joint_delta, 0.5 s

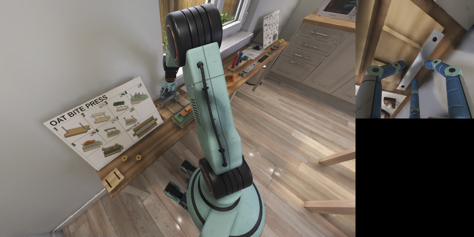R joints 36 25 99 16 41 -36, 425 -297 66, 13 -2 -99, 97 -18 13, 48, tips 0 -32 146, 28 16 146, -27 16 147. Torso joints 147. Base. Camera 27 151 628, 35 -48 -81, -81 -59 0

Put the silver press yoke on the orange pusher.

R496515489501494500501t500500500i500501500m500500500 B500500500
